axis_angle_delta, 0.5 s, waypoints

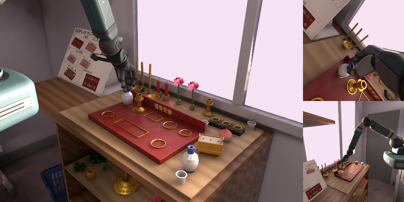R 633 13 108, 2 2 -100, 100 -4 2, 11, tips 15 33 124, 24 60 126, 6 60 125. Base. Camera -196 -553 509, 80 43 -42, 48 -88 1

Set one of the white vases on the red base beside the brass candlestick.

position: 0.0 0.0 0.0; rotation: 0.78 0.14 0.61 0.2; gripper: 2.6; thumb: 0.0 -0.9 0.0; index: 0.0 0.9 0.0; middle: 0.0 0.9 0.0
base: 0.0 0.0 0.0
